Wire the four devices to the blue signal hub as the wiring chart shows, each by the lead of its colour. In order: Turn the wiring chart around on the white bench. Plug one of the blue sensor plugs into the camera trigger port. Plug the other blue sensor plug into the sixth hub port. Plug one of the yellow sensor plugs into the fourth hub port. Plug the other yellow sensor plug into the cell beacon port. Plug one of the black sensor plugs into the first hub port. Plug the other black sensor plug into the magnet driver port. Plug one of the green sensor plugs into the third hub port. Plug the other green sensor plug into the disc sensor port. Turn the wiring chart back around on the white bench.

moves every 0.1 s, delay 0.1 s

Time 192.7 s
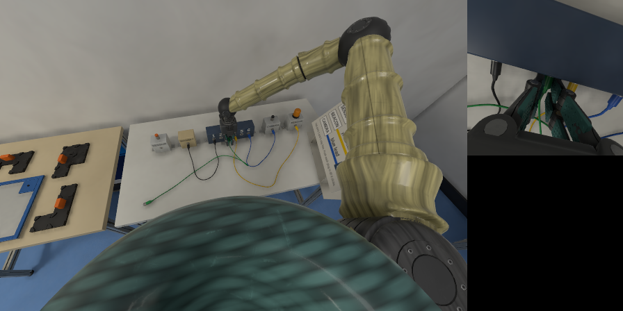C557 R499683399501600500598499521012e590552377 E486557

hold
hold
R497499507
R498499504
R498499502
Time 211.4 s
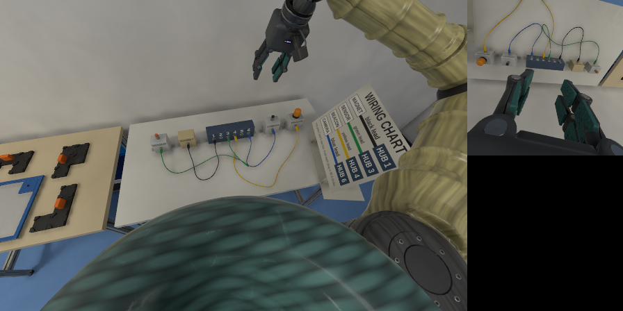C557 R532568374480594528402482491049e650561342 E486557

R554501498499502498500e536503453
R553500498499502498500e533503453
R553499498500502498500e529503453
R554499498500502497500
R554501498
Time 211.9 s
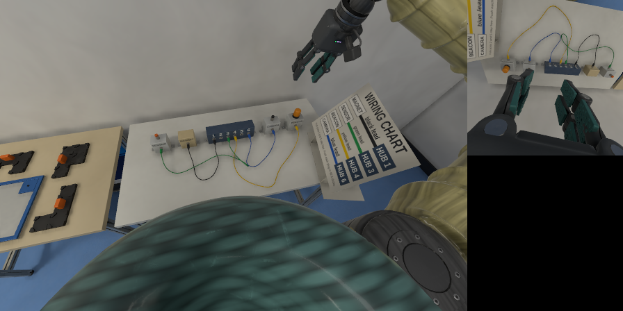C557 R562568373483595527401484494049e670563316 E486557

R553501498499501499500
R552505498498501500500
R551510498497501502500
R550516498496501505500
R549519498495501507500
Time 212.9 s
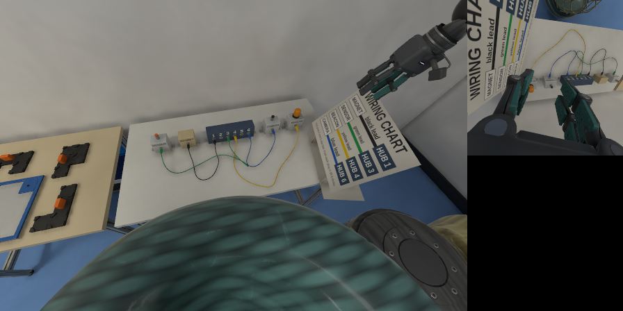C557 R615582371470594516405469498049e687564261 E486557

R548521498495500507500
R549521499495500507500
R549520499495501507500
R546519498495501506500
R542518497496500505500
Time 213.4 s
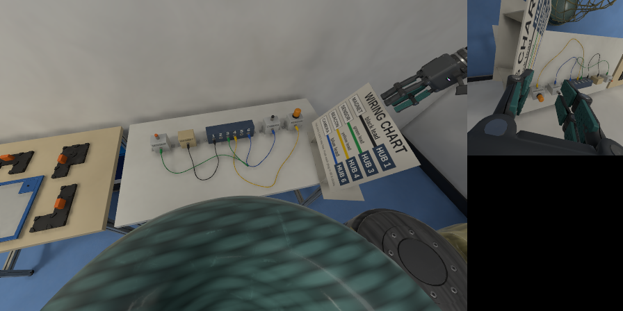C557 R645595370455589506411455502049e687564249 E486557

R531513498497500504500
R518507499498500502500
R505502499
hold
R492497498500500499500
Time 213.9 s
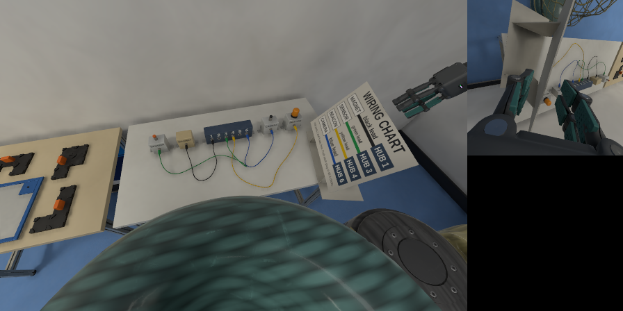C557 R654601368449586503414449504049e681565246 E486557

hold
R490497498
R488500498
R487505499
R484513499500499500500
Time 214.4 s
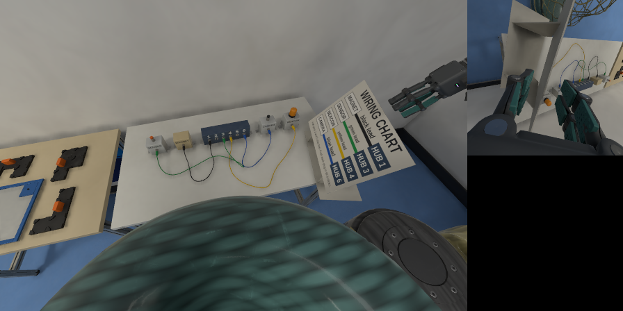C557 R647602367450586503414450504049e676565244 E486557

R481519500
R480524501
R481525501
R483525501
R485523501e500498509
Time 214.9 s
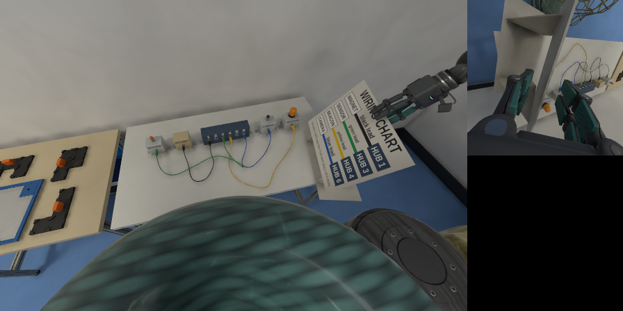C557 R639613366450586502414450504049e675565244 E486557

R489518501
R493512501
R496506501
hold
hold
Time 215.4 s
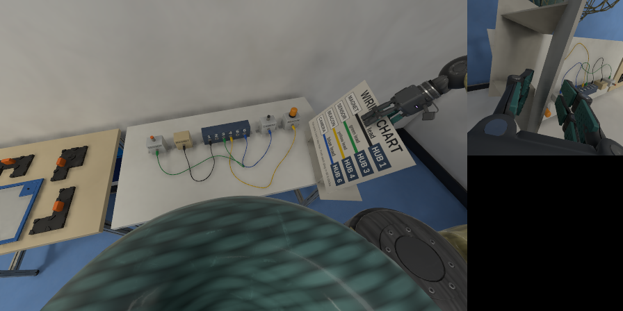C557 R635621367450586502414450504050e676564245 E486557

R500500501500500500460
R500500501500500500460
R499501501500500500460
R499501501500499500479
hold
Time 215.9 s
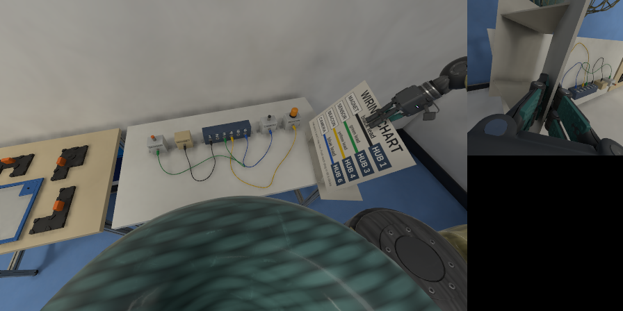C557 R637620367450587502414450503003e678564245 E486557

hold
hold
hold
R500497500
R499493500
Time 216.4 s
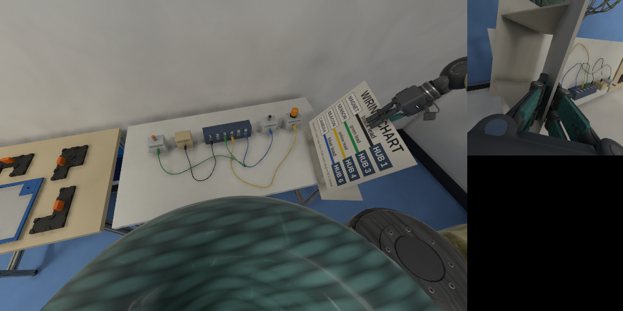C557 R639620368450586502414450503003e679564246 E486557

R499486500
R498480500
R496476498500498500500
R492476496500496500500
R487481493500492500500
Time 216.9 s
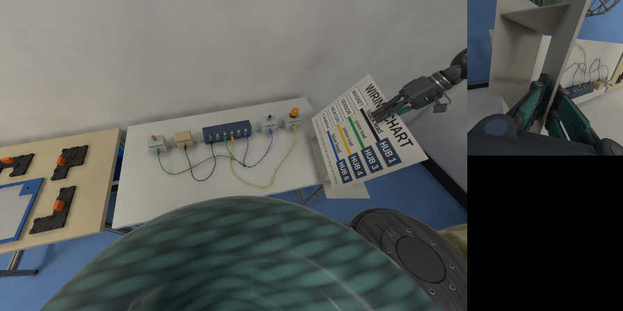C557 R638613367451587501413451502003e679564246 E486557

R482487490500488500500
R478493487500485500500
R477497486500484500500
R476499485500483500500
R476500485500483501500
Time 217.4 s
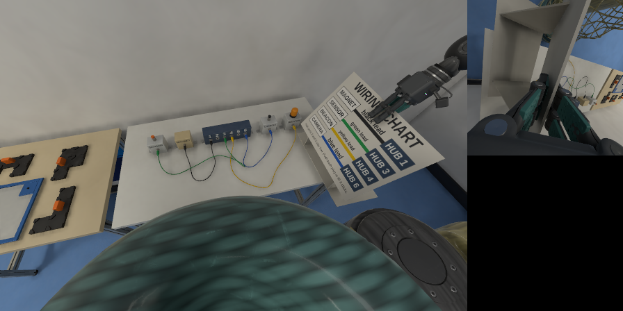C557 R628607361453588489415452480003e679565249 E486557

R476500486500483501500
R476499488499483501500
R474499491499483501500
R473500495500483501500
R473500498500483501500
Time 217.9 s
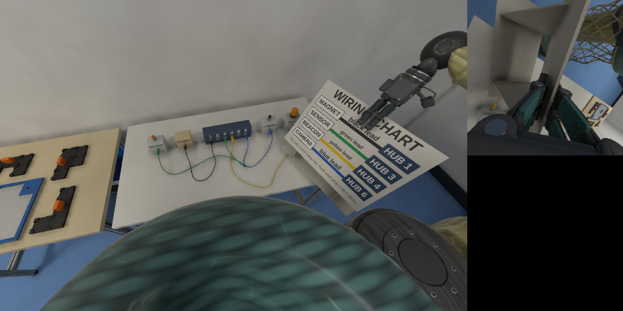C557 R616607354459587474426451454003e679566256 E486557

R473500500499483501500
R472500503499483501500
R472500504500483500500
R472500506500483501500
R471500508500484501500
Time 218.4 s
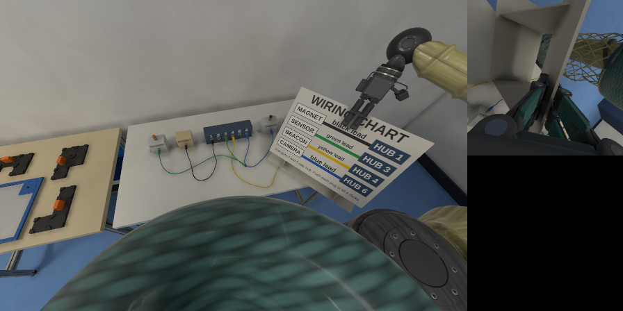C557 R605606355468587462443451434003e680567273 E486557

R471501510500484501500
R471501511500483500500
R471501512500483501500
R471501513500483501500
R471501515500484501500
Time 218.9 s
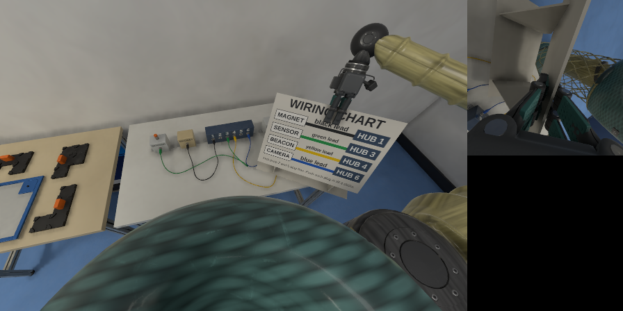C557 R590606362483587454470451418003e678568296 E486557

R471500516500484500500
R470500517500483501500
R469500517500483501500
R466499517500483500500
R464499515500483500500
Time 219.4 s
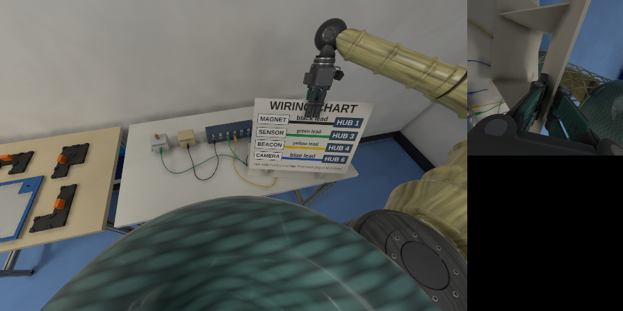C557 R575607371498587451498451413003e667568319 E486557

R467502513500485500500
R474506512499488500500
R483511508499492500500
R491516505499495500500
R496518502
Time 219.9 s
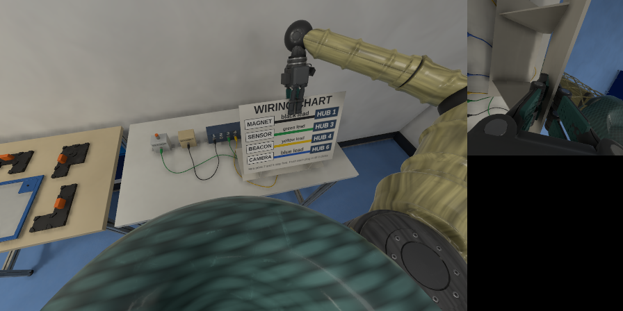C557 R562611378510587451517450415003e655569337 E486557

R498517500
R499513499
R499508498500500500500e499466499
R500505499e500461499
R500502500e498468500
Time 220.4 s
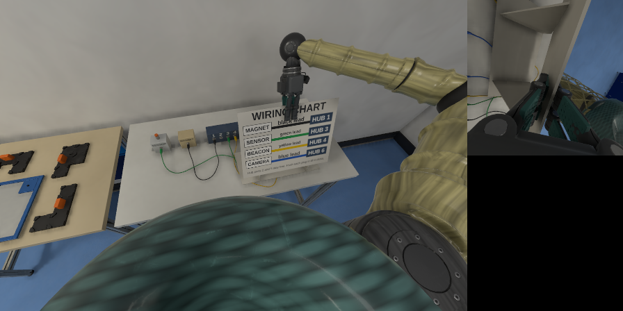C557 R561618378510586451519450416003e654568338 E486557

Re499487500
hold
hold
hold
hold
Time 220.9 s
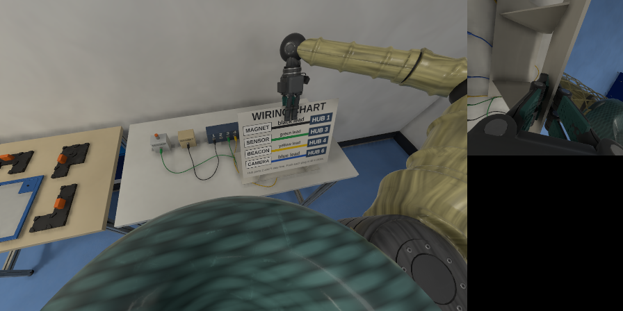C557 R561619379510586451519450416003e653559338 E486557

hold
R499499500500500500500
hold
hold
hold
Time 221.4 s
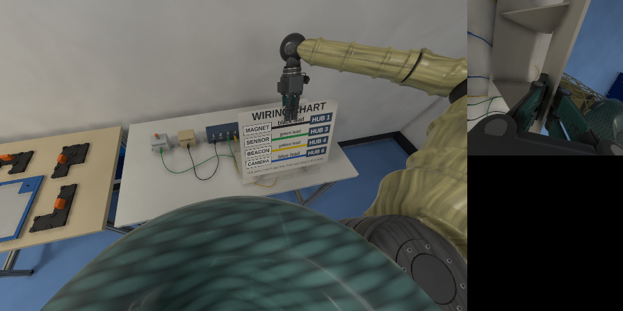C557 R561619379510586451519450416003e653559338 E486557

R499499499500500500534
hold
hold
hold
hold
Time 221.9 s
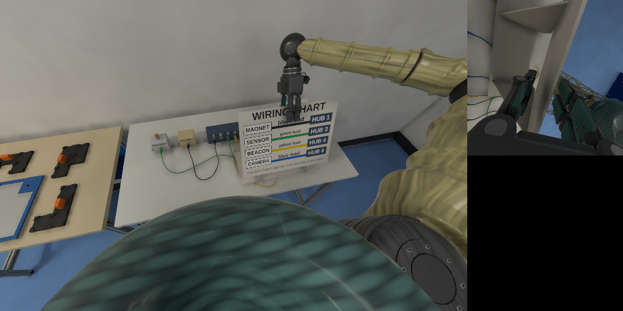C557 R561618379510586451519450416040e653559338 E486557

R499498501
R498494503
R497487508500500499500e494487505
R496479512e490476507
R496473515501500500500e490469505
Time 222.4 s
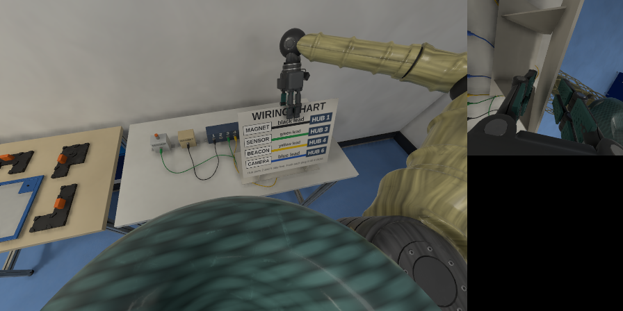C557 R560615381511586451518449416040e652557339 E486557

R498470515502500500510e491466502
R505466514506499500500e500473494
R513463512511499500500
R519461509516499501500
R522460506518499501500
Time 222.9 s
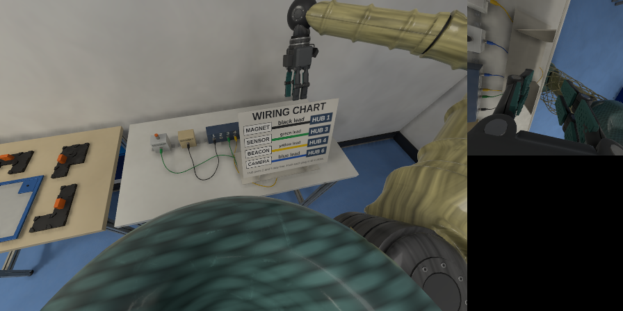C557 R564597389510592461519460410050e651543338 E486557

R519467504515500501500
R512478503510500500500
R506489503505499499500
hold
R499499500500500500500
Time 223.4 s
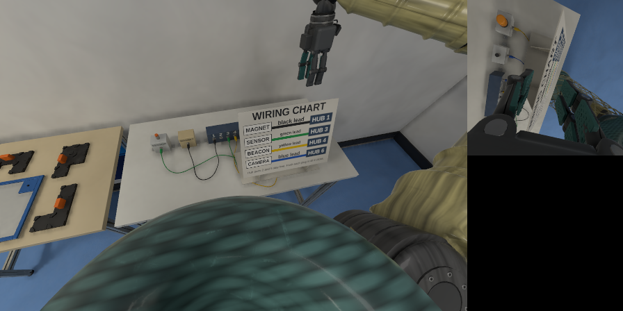C557 R572584391510598481521479404050e659541327 E486557

hold
hold
hold
hold
hold
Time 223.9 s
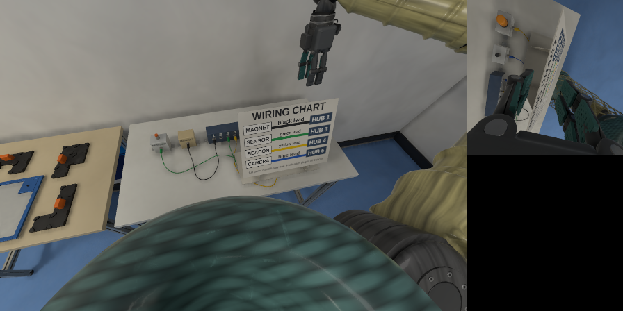C557 R571584391509598481521479404050e659541327 E486557

R499500499
hold
hold
hold
hold
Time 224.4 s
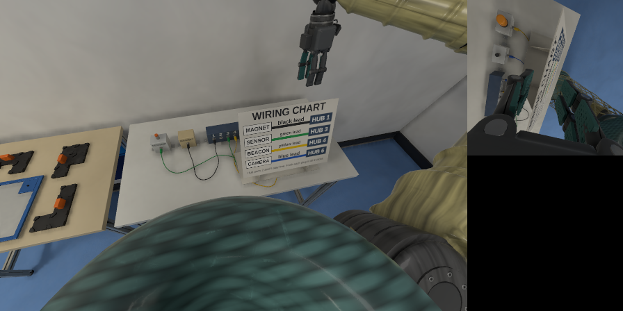C557 R571584391509598481521479404050e659541327 E486557

done
